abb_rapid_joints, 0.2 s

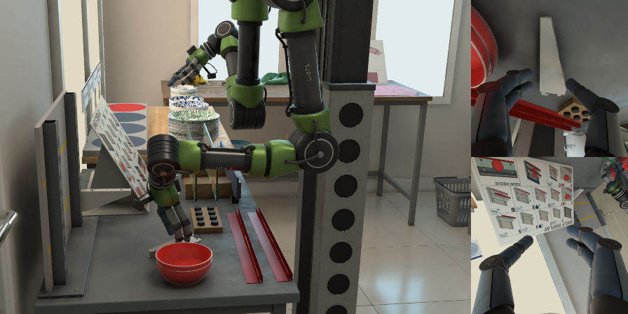R joints 87 -6 139 55 -107 -146, 274 -433 286, 64 55 -53, -46 83 31, 52, tips 0 -35 145, 12 34 147, -12 34 147. L joints 2 -18 113 39 -93 118, 315 154 3, -26 -4 -97, 36 -93 -6, 50, tips 0 34 145, 12 -33 146, -12 -33 147. Torso joints 656. Base. Camera 395 1522 591, -15 -95 -28, -99 15 2
T_ROB_R: MoveAbsJ [86.5,-5.7,138.6,54.9,-107.2,-146.3], vmax, fine, tool0;
T_ROB_R: g_MoveTo 51.8;
T_ROB_R: Set_thumb [0.0,-34.9,145.3];
T_ROB_R: Set_index [11.5,34.0,146.7];
T_ROB_R: Set_middle [-11.5,34.0,146.7];
T_ROB_L: MoveAbsJ [1.8,-17.7,112.8,39.1,-93.0,118.1], vmax, fine, tool0;
T_ROB_L: g_MoveTo 49.9;
T_ROB_L: Set_thumb [0.0,33.9,145.2];
T_ROB_L: Set_index [11.5,-33.1,146.2];
T_ROB_L: Set_middle [-11.5,-33.1,146.7];
Set_torso [656.5];
Set_base [0.0,0.0,0.0];

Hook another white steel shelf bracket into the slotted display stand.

T_ROB_R: g_MoveTo 51.9;
T_ROB_R: Set_thumb [0.0,-35.1,145.3];
T_ROB_R: Set_index [11.5,34.3,146.7];
T_ROB_R: Set_middle [-11.5,34.3,146.7];
T_ROB_L: MoveAbsJ [2.4,-17.5,110.0,39.7,-91.4,116.3], vmax, fine, tool0;
T_ROB_L: g_MoveTo 50.1;
T_ROB_L: Set_thumb [0.0,34.2,145.3];
T_ROB_L: Set_index [11.5,-33.5,146.2];
T_ROB_L: Set_middle [-11.5,-33.5,146.7];
Set_base [0.1,0.0,0.0];
